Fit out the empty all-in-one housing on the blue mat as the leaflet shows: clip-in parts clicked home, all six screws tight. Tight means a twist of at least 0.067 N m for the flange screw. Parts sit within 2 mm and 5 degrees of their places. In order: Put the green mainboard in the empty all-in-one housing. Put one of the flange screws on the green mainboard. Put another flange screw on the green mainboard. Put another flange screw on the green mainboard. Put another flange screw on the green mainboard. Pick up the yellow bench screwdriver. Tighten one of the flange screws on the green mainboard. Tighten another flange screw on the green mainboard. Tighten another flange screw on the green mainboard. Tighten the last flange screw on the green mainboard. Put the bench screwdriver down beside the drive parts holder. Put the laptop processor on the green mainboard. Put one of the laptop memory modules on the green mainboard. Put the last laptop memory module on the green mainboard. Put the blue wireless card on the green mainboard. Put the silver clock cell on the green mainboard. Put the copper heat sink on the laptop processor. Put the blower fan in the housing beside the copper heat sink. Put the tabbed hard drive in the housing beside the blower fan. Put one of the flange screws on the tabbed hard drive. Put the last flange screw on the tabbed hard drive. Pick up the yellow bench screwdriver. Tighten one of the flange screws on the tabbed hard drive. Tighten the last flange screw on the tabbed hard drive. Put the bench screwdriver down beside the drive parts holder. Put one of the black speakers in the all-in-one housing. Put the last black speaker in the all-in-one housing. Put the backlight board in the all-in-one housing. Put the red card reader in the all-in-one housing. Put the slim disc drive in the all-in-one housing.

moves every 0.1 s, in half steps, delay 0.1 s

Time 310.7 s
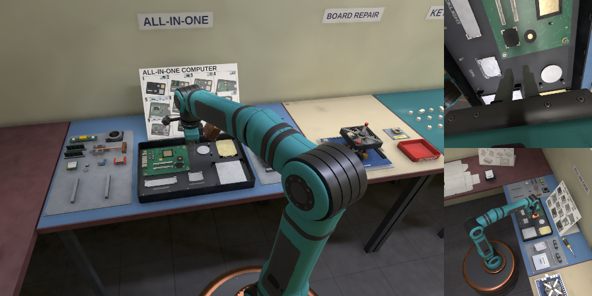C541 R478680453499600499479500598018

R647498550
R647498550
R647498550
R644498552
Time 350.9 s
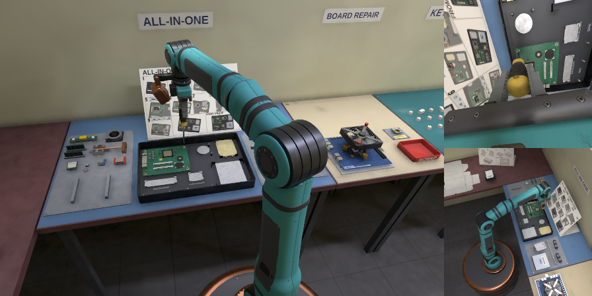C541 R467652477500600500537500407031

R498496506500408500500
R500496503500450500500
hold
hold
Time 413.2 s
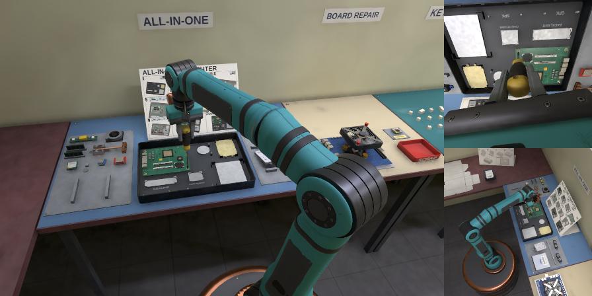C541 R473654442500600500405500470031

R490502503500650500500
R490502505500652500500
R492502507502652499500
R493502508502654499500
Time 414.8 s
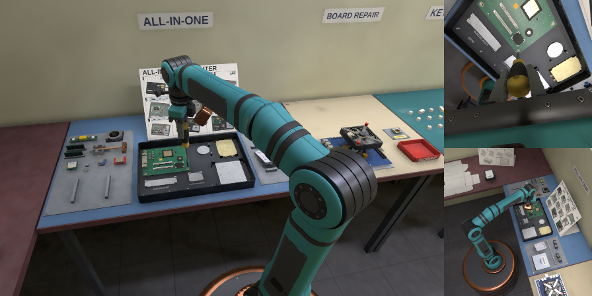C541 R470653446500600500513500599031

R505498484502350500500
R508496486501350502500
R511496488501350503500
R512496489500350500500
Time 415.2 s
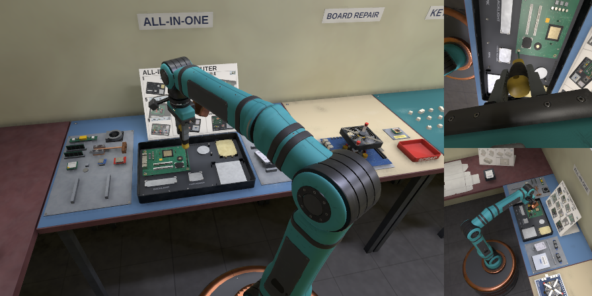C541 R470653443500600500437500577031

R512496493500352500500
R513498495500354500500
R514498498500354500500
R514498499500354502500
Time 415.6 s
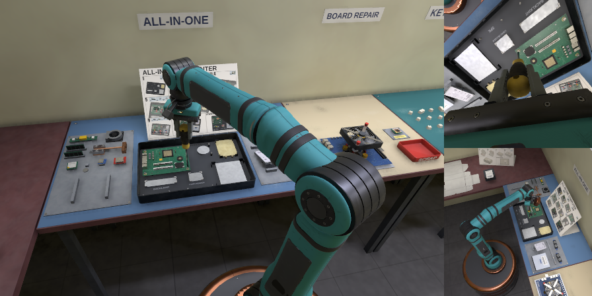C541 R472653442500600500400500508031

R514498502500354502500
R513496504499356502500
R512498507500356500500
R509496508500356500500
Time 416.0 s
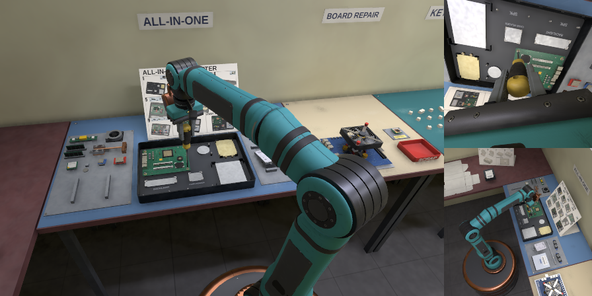C541 R474653443500600500425500434031

R507498509500354500500
R505498511500354500500
R503498510500352500500
R501496510500350500500
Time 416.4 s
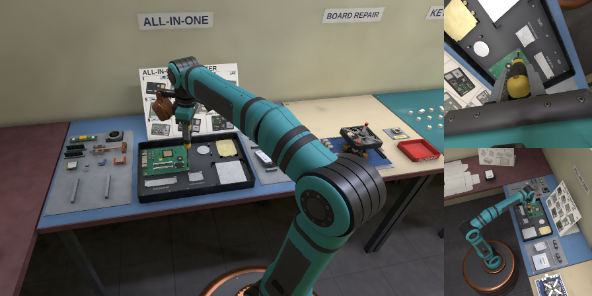C541 R475653444500600500494500400031

R497496510500350500500
R494496511500350500500
R495502509500382500500
R497510503500426500500
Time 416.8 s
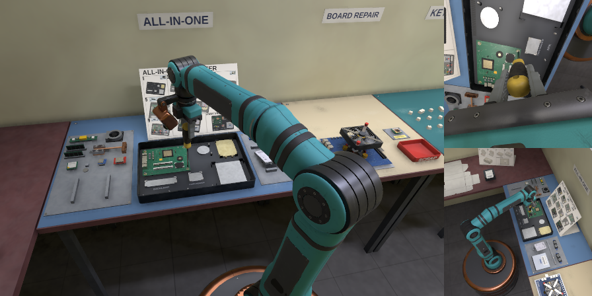C541 R474653446500600500568500427031

R502512499500498500500
R505508492500566500500
R508502490500614500500
R508502487500638500500
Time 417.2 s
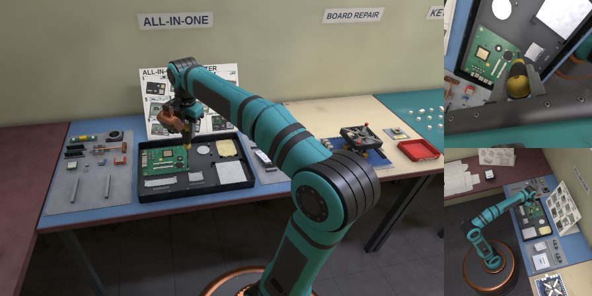C541 R474654447500600500580500440031

R505502486500644500500
R504502483500648500500
R502502484500648500500
R499502486500648500500
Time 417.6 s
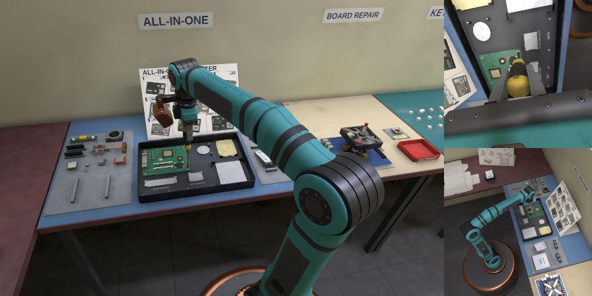C541 R475654445500600500518500402031

R496502486500648500500
R493502487500648500500
R491502489500648500500
R490502492500648500500
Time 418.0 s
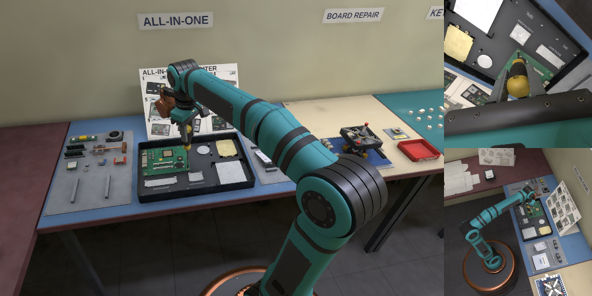C541 R474654443500600500443500418031

R489502495500648500500
R488502497500648500500
R487502499500648500500
R489502502500650500500
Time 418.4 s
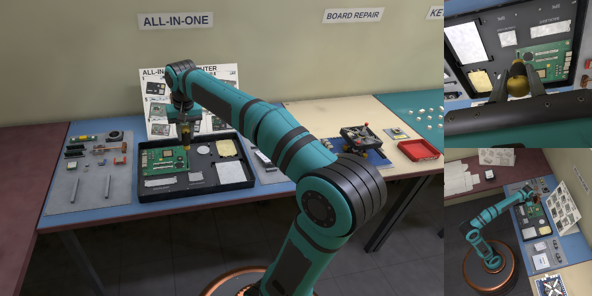C541 R472654442500600500401500484031

R490502504500652500500
R491502506502654500500
R493502508502654499500
R494502509502654499500
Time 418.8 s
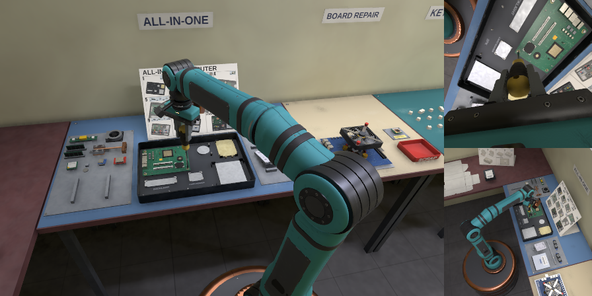C541 R470654443500600500420500560031

R498502511501654498500
R502500513501656498500
R505500512500656500500
R507500511500648498500
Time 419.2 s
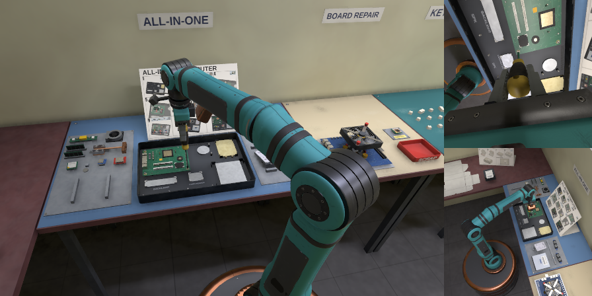C541 R469654445500600500490500600031

R507500507500610498500
hold
hold
hold
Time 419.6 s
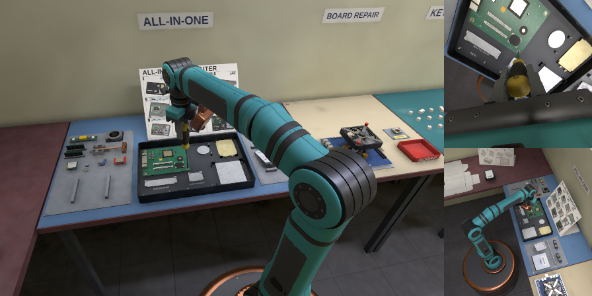C541 R470654446500600500552500585031

hold
hold
R502492499500500500500
R501484497500488500500
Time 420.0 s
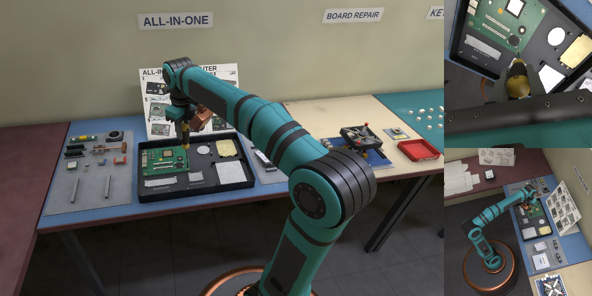C541 R470654447500600500555500583031

R498484494500450500500
R498488489502406499500
R498496488500372500500
R499498486500358500500
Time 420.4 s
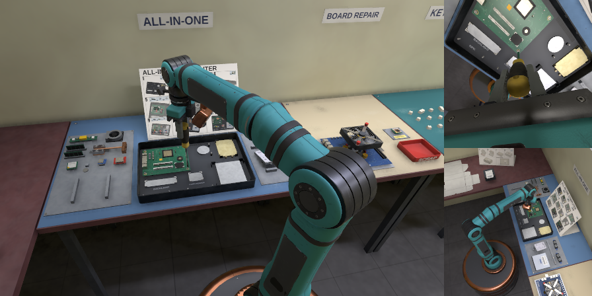C541 R470653446500600500529500596031

R501498485500352500500
R504496484500350500500
R507496485502350502500
R508498486501358503500
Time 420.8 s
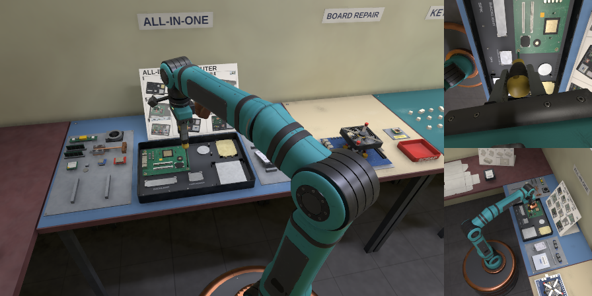C541 R470653444501600500451500587031

R509504491502396501500
R506510494500444500500
R502510499500508500500
R498506501500556500500
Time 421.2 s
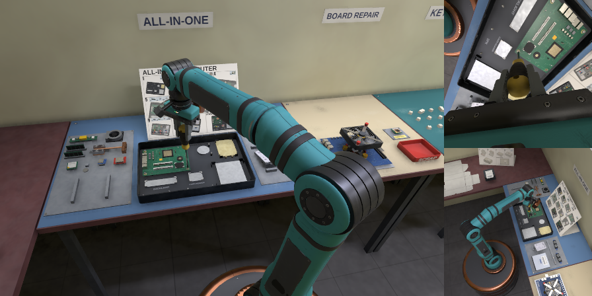C541 R470654443500600500414500550031

R496502505500588500500
R496500505500602500500
R497500508500608500500
R499500507500606500500
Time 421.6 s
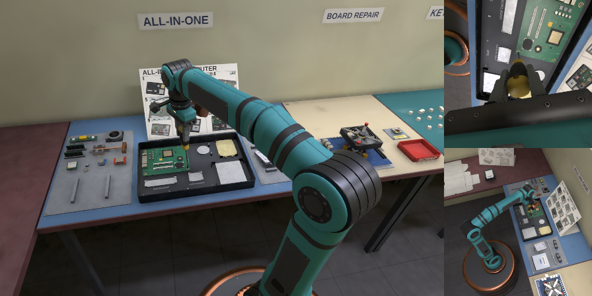C541 R470654444500600500443500582031

R500500504500580500500
hold
R500500500
hold
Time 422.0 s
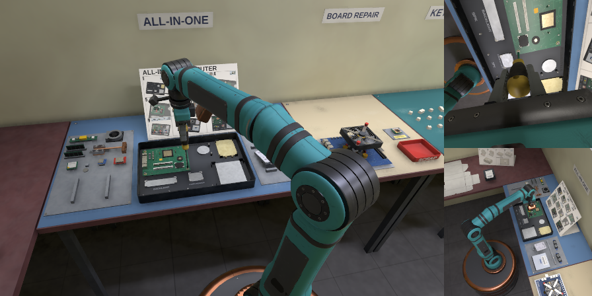C541 R469654445500600500478500598031

hold
hold
R502498498500498500500
R500496498500492500500
R500490498500490500500
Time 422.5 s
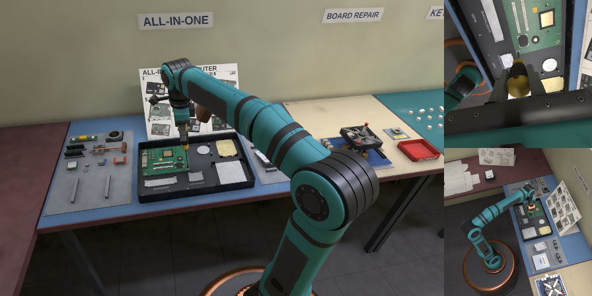C541 R469654445500600500480500598031

R501484496502490500500
R501472496502490500500
R500464498500486500500
R490464497500460500500
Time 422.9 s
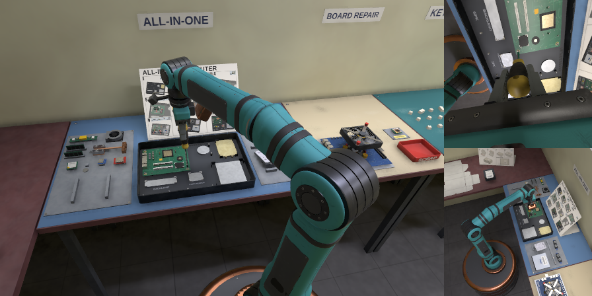C541 R469653444500600500475500597031

R480470497500430500500
R471478492500396500500
R464484493500372500500
R460488491500358500500
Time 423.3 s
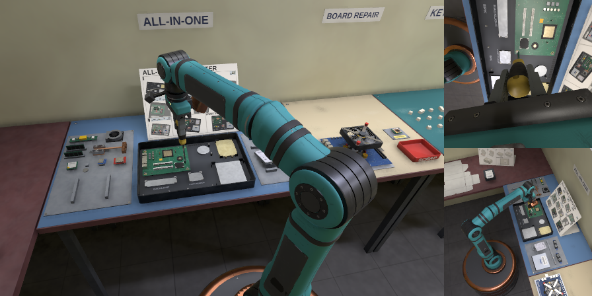C541 R467648444500600500446500584031

R459490492500352500500
R461492491501350502500
R463494491499348503500
R463496492498348502500
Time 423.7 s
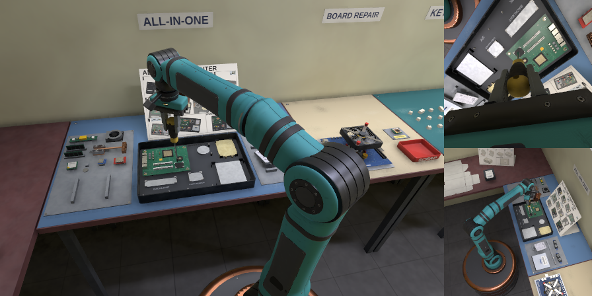C541 R460647443501600500402500522031

R464496493500346500500
R465498493500346500500
R466496492500346500500
R467496494499348502500
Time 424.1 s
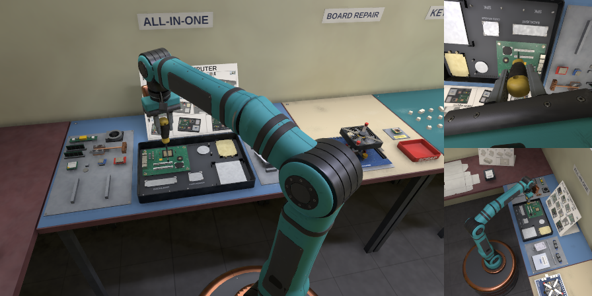C541 R454647442500600500418500442031

R466498493499348501500
R465498493498348501500
R466498493500348500500
R467498492500348500500
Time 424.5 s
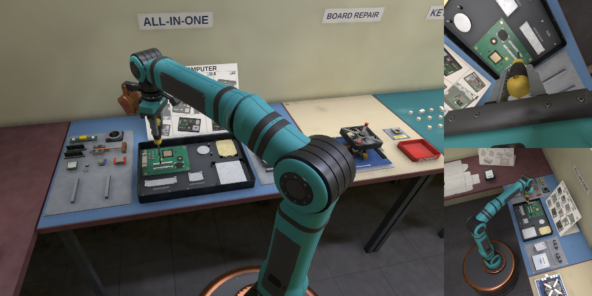C541 R449647441500600500487500401031

R467498491500346502500
R465498492499346502500
R463498493499348502500
R461500493500352500500
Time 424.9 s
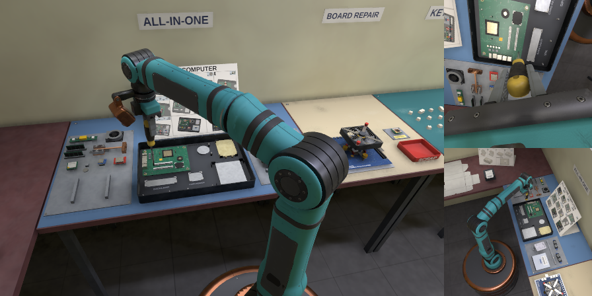C541 R443647440500600500565500424031

R462502494500358500500
R465502493500372500500
R469504492500386500500
R473506494500406500500
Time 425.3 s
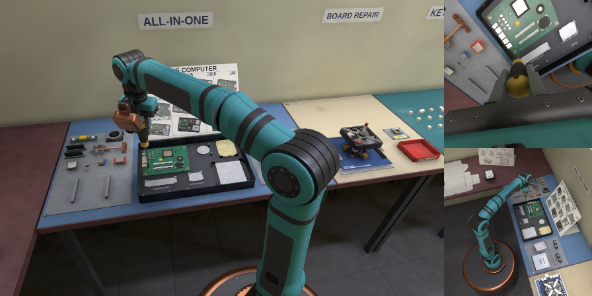C541 R437647440500600500600500492031

R478508494500424500500
R485508495500444500500
R493508496500462500500
R499506497500478500500
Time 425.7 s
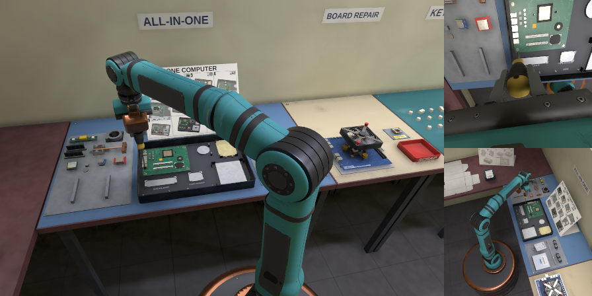C541 R433649439500600500593500537031

R501502498
hold
hold
hold
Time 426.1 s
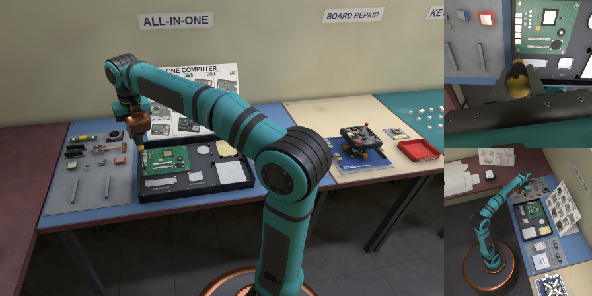C541 R432650439500600500589500546031

R504504497
R502512496
R502516496
R503514499500506500500
R507512499500544500500
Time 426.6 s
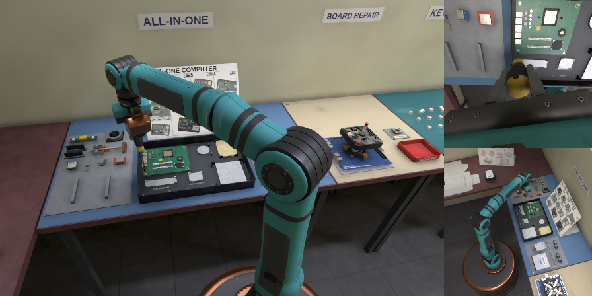C541 R432652439500600500589500546031

R511510501500588500500
R514506498500624500500
R516502496500640500500
R515500494500646498500
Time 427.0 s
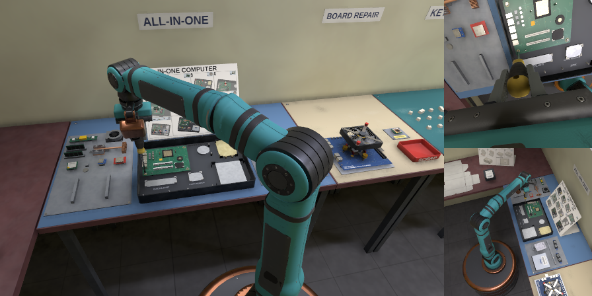C541 R433654439500600500599500512031

R513500491500648498500
R511500488499648498500
R510502488500648500500
R509502485500648500500
